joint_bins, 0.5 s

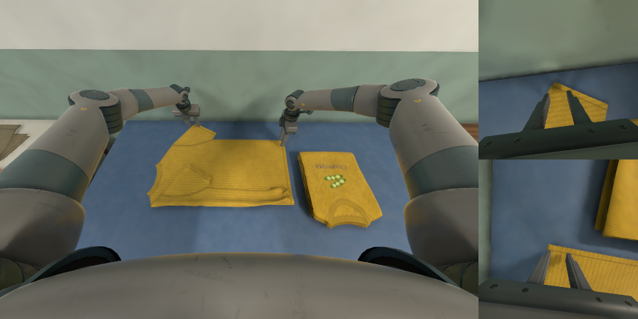R joints 84 28 -117 70 -85 60 -48, 705 -239 36, 0 0 -100, -100 0 0, 39. L joints 79 23 -110 50 89 -51 32, 831 271 37, 27 -1 -96, 1 -100 1, 43. Torso joints 802. Base. Head 0 56. Camera 129 0 715, 55 0 -83, 0 -100 0

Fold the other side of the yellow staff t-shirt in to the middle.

123 126 128 122 128 126 125 77 123 123 131 116 130 129 121 86 128 128 128 128 128 128
